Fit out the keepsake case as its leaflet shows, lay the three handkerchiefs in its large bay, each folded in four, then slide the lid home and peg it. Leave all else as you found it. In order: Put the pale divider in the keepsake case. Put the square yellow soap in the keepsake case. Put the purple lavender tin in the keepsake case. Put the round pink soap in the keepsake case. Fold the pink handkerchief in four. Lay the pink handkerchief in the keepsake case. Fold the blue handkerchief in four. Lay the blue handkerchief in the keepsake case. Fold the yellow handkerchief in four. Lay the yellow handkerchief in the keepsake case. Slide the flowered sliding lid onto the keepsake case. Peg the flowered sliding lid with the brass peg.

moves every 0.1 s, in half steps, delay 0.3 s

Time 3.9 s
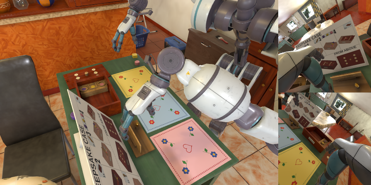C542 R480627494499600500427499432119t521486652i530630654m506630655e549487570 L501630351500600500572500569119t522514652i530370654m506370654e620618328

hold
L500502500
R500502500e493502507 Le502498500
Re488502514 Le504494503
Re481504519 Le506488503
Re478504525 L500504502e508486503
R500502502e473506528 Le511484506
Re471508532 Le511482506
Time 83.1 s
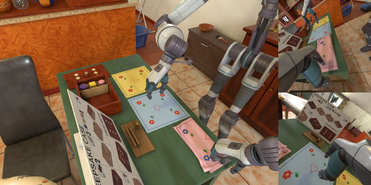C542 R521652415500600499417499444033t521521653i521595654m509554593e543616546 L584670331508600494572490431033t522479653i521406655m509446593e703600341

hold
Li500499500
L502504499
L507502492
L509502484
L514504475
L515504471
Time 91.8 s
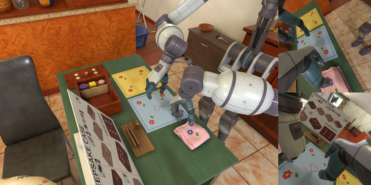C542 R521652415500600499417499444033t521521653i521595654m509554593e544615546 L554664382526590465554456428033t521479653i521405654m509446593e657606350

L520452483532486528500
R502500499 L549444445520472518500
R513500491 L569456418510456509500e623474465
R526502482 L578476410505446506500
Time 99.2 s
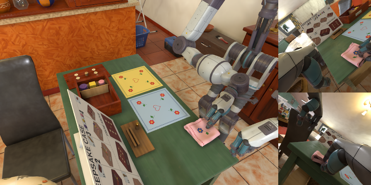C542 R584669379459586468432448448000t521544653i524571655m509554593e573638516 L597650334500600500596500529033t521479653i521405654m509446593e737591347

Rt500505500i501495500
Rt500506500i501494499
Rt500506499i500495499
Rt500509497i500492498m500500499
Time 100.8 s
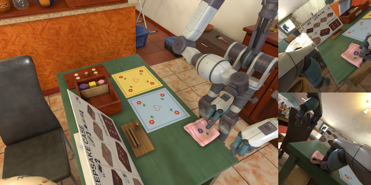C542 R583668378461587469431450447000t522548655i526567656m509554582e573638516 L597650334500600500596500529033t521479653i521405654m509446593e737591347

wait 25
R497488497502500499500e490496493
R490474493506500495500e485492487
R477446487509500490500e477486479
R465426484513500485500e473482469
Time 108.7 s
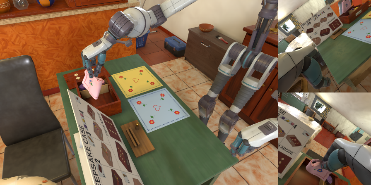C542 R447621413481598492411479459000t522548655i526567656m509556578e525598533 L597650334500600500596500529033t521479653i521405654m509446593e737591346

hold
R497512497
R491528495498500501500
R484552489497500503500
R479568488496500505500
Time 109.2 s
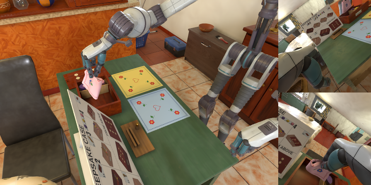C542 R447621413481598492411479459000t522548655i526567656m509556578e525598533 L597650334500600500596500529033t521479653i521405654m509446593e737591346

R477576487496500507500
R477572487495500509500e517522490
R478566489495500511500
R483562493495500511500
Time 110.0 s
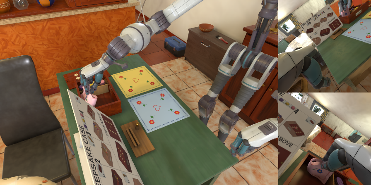C542 R440645409473595488413470460000t522548655i526567656m509556578e531605530 L597650334500600500596500529033t521479653i521405654m509446593e737591347

R539530517496500507500e528522533
R529522515498500506500
R517512505
hold
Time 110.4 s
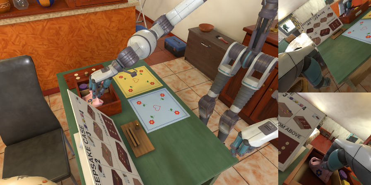C542 R447653412465592483416461462000t522548655i526567656m509556578e538613535 L597650334500600500596500529033t521479653i521405654m509446593e737591347

hold
hold
hold
hold
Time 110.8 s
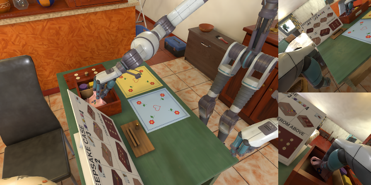C542 R450655413463591483417459462000t522548655i526567656m509556578e541615539 L597650334500600500596500529033t521479653i521405654m509446593e737591347

Rt501517495
Rt500509497i500493498m500499503
Rt500490499i497515501m500498509
Rt500476499i497524499m500501510
Rt500472499i497528499m500500511
Rt500482499i498521498
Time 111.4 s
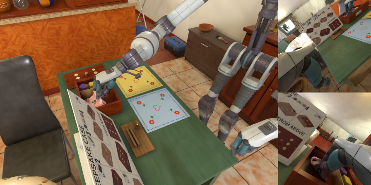C542 R450655413463591483417459462000t521547655i525567656m509555580e541615539 L597650334500600500596500529033t521479653i521405654m509446593e737591347

Ri499508498m499500502
Rm500499501
hold
Rm500499501
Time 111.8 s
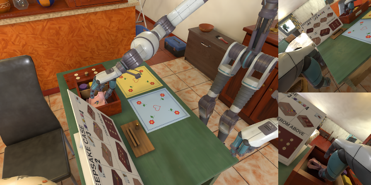C542 R450655413463591483417459462034t522522653i522596655m509555592e541615539 L597650334500600500596500529033t521479653i521405654m509446593e737591347

hold
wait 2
R499494502502500494500 L498500506
R501488502506500487500 L495502511
R501472502512502474500 L489502522
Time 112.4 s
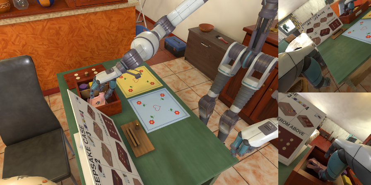C542 R450655413463591483417459462033t522521653i522595654m508554593e541615539 L597650334500600500596500529033t521479653i521405654m509446593e737591347

R505462504517502463500 L482504532501500498500
R516444509520500460500 L475504549
R535438516520498460500 L470506560501498498500
R567446528516498467500e473466513 L467508572501498498500
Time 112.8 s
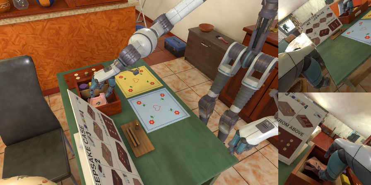C542 R451652414474596488412471461033t522521653i522595654m508554593e538612538 L596650337500600500596500529033t521479653i521405654m509446593e736592347

R596462536511496478500 L465506579501500496500
R616484544508494488500 L463508583501500496500
R625496544505492491500 L462506583501500496500
R628504547504492493500 L462508583501498496500
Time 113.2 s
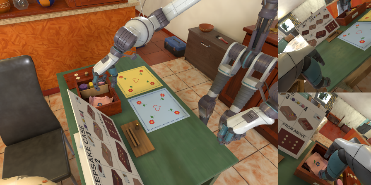C542 R461642418497600499409497458033t522521653i522595654m508554593e530604536 L590651349502600500595498530033t521479653i521405654m509446593e730600350

R628508545504492493500e527506566 L460508580
R628506545504494493500e525502564 L460508580501498496500
R626506547504494493500 L462508581
R630508546504492493500 L462510583501500496500
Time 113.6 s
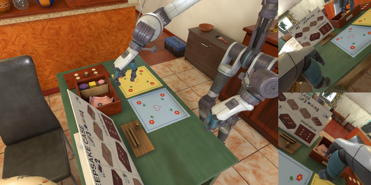C542 R489641428502600501412502453033t522521653i522595654m508554593e536606552 L581653368504600501595495531033t521479653i521405654m509446593e716614357

R628508545504492493500 L462508583
R628508545504492495500 L460508582501500496500
R624516546504494495500e528504548 L462510581
R611540540504494495500 L465518571501498496500
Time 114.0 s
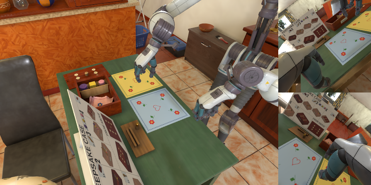C542 R511642436504600503414505450033t522521653i522595654m508554593e540606561 L574655382506600502595493531033t521479653i521405654m509446593e707621363

R591568532504494495500 L472530561
R564588523502496494500 L479536544
R542590514 L487536530
R523570507 L491528516
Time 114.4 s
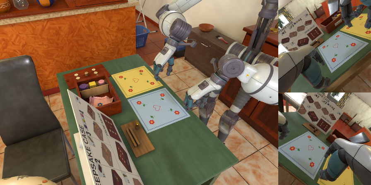C542 R534647445506600505416508446033t522521653i522595654m508554593e547608571 L567658398509600503594491532033t521479653i521405654m509446593e695630371

R513546504 L495520509
R506522502 L497510503
hold
hold
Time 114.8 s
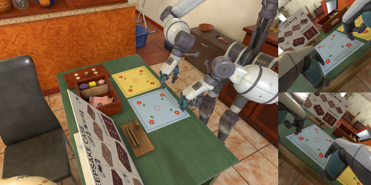C542 R542664447508600506417510445033t522521653i522595654m508554593e555612576 L564665403509600503594490532033t521479653i521405654m509446593e692634377

hold
hold
hold
hold
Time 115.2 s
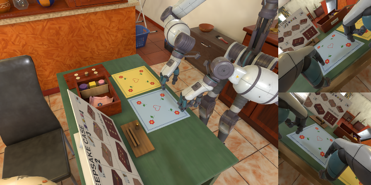C542 R543665448508600506417510445033t522521653i522595654m508554593e556613576 L564665404509600503594491532033t521479653i521405654m509446593e692634377

hold
hold
hold
hold
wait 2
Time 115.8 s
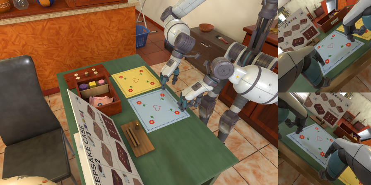C542 R543665448508600506417510445033t522521653i522595654m508554593e556613576 L564665404509600503594491532033t521479653i521405654m509446593e692634377

hold
hold
hold
R498512501 L501510502501500498500
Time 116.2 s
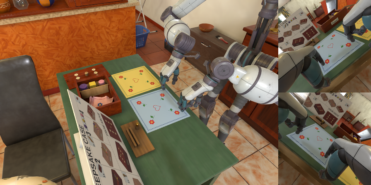C542 R543665448508600506417510445033t522521653i522595654m508554593e556613576 L564665403509600503594491532033t521479653i521405654m509446593e692634377

R498522501e501496504 L501522502
R499528502e501498504 L501528502
R499522502e503500503 L500524500
R501516502 L502518501502500501500
hold
R500502500
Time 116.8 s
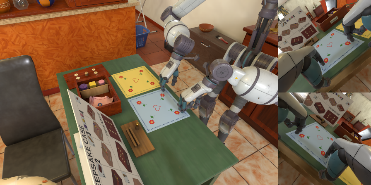C542 R542669448508600506417510445033t522521653i522595654m508554593e556613576 L564669404510599503594490532033t521479653i521405654m509446593e693634378

Li500500501
Ri500500501
hold
L500504500
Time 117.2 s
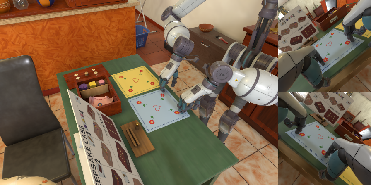C542 R542670448508600505417509445033t522521653i522595654m508554593e557613577 L564670404509600504594490532033t521479653i521406654m509446593e694634379

R502504501 L504502501i500499500
R507504504 L510502503
R518504509 L519502507
R531504515 L529502515
R538504519 L536502519i500502500
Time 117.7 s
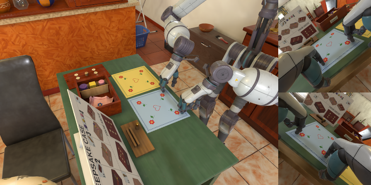C542 R542670448507600505417509445033t522521653i521594655m508554593e557613577 L565670404509600504594490532034t521479653i521405655m509446593e694634379

R540502520 L540502520
R535502516i500497499 L535502516i501503500
R526502512 L526502512
R515502506i500498499 L515502506
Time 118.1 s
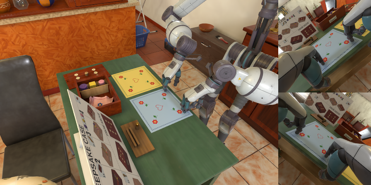C542 R548670451507600505417509445034t522521653i521597655m508554593e560613580 L571670407509600504594490532034t521479653i521404655m509446593e700634380

Ri500499500 L507502504
Li500502499
hold
hold
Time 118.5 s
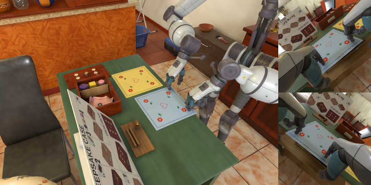C542 R552670453507600505417509445033t522521653i521594654m508554593e561613582 L575670409509600504594490532034t521479653i522405655m509446593e703634380

hold
hold
R501508498486500521500t500502500i500498500 L498506499491500524500t500498501i500501501
R499512496469500541500t500504500i501496500 L496512501482500549500t500496501i500503501
R506516500464498552500t500504500e566506552 L503516505478500560500t500495500i500504500
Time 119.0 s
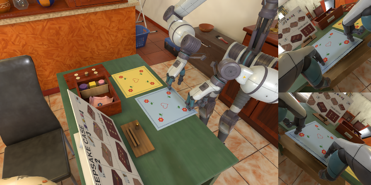C542 R553670453508600505417509445032t522521653i521594654m508554593e561613581 L575670409509599504594490532033t521479653i522407654m509446593e703634380

R507514498465498550500t499504500i500496500e567510542 L502514507481500559500t500495500i501505500
R504516495468500545500t500503500i500497500e564514529 L498514506483500553500t500495500i501505500
R500518492472500538500t500503500i500497500 L494516505484500547500t500496500
R500518492475500535500t500503500i500497500 L492516506486500542500t500495500i500505500
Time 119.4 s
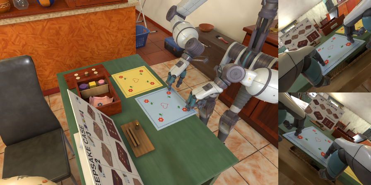C542 R551672452486599490418483446028t522524653i522591654m508554593e569614588 L573672409485599495593516532028t522476654i522409655m509446593e717634385

R502516494481500530500t500503500i500497500 L496516507488500534500t500495500i500505500e543516598
R502510494486500521500t500503500i500497500 L494510505491500524500t499495500i500505500e525512572
R495502494492500512500t500504500i500497500 L494504500t500495500i501505500e511508541
R495494496i501497500 L495494496498500506500t500495500i501505500e502504515
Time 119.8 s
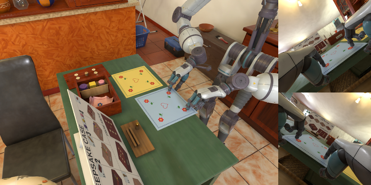C542 R550674450460588473427452452023t522528653i522587654m509554593e580617592 L571674409454588485583548528020t522471654i523414655m509446593e731635400

R498488499t500504500i501497500 L499488498t500495500i500505500e502500501
R501482502i500497500 L502482501t500495500i500505500e504498495
R501482502t500504500i500497500 L502480501t500495500i501505500e500496492
R499486502501500498500i500497500 L502486501501500498500t500495500i501505500e497496482
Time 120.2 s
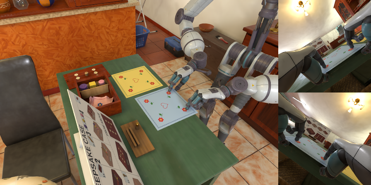C542 R550674449452581467432442455017t522532653i523584654m509554593e584619592 L570674410445581482577558526011t522464654i524421655m509446593e734636409

R496486499503500497500t499504500i500497500 L497486497501500496500t500495500i501505500
R495490496504500495500t499503500i500497500 L493490496502500494500t499495500i500505500
R495490496504500493500t500504500i500497500 L493490496502500492500t499494500i500505500
R495492496504500493500t500504500i500497500 L495492496503500490500t500494500i501505500
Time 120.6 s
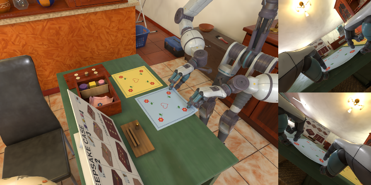C542 R550671449452581467432442455011t522536653i523580654m508554593e583618593 L570671410445581482577558526001t522458654i524427655m509446593e734636407

R494492498506500493500t500504500i500497500 L495494496503500490500t500494500i501505500
R494496498506500493500t500504500i500496500 L494496498502500492500t500493499i501506499
R494496498504500495500t500504500 L496498499502500494500t500495499i500504499
R498500499501500496500t500504500i500496500 L498498499501500496500t501490497i501508498m500500498
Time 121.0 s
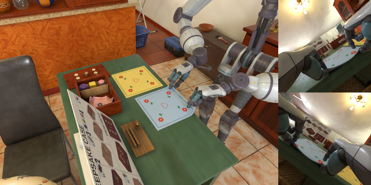C542 R549669449456584469430446454005t521540653i524577655m508554593e581617592 L569669409449584483580554527000t521452654i525432656m509446593e731635401

R500500500t500504500i501496500 Lt501486496i501512497m500501496
Rt500504500i501496500 Lt501485495i502514495
Rt500504500i501496500 Lm500500496
Rt500504500i500496500 Lt501484495m500500496
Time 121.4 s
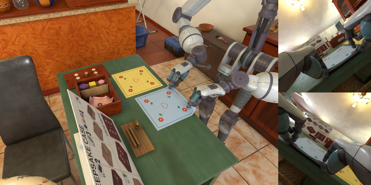C542 R548669448459587472428450452000t522545653i524573655m508554593e580617592 L569668408453587484582550528000t521452655i525433656m509446593e729635398

Rt500504500i500496500 Lt501482495m500500496
Rt499505500i500495500 Li502512496m500500496
Rt500500499i501494499 Lm500500496
Rt500500499i501493498 Lm500500496
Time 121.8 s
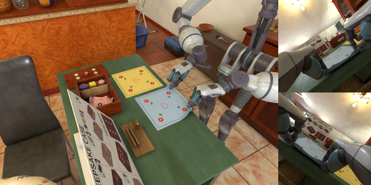C542 R548669448459587472428450452000t522549654i525568655m508554593e579617592 L568668408453587484582550528000t521454655i525435655m509446587e729635398

Rt501506498i501496498 Lm500500496
Rt501511497i501494498m500500497 Lm500499497
Rt501514496i502490497m500499496
Rt501513496 Lm500498499
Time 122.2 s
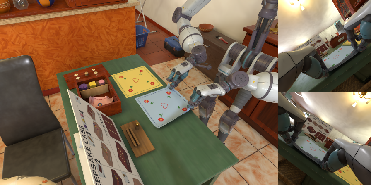C542 R548668448459587472428450452000t521547654i525565655m508554593e579617592 L568668408453587484582550528000t521454655i525435655m509446582e729635398

Rm500500496 Lm500499499
R497494497m500500496 L498494499501500498500
R491482495502500499500t501513496m500500496 L491484495i502512496
R478460489503500497500m500500496 L479462488504500495500
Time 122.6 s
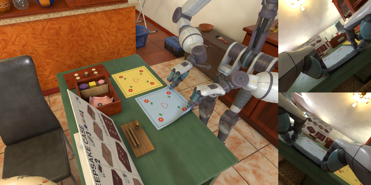C542 R548669448459587472428450452000t521549654i525566655m508553589e580617592 L568668408453587484582550528000t521454655i525435655m509444579e729635398

R466436482506500493500m500500496e453486484 L466440482504500493500
R453414476507500492500m500500496e436482475 L453414476503500488500
R444398471509500490500m500501497e426480466 L445402474504502487500e403492426
R440394470509500490500m500501498e426480460 L440394470506502487500e390490427
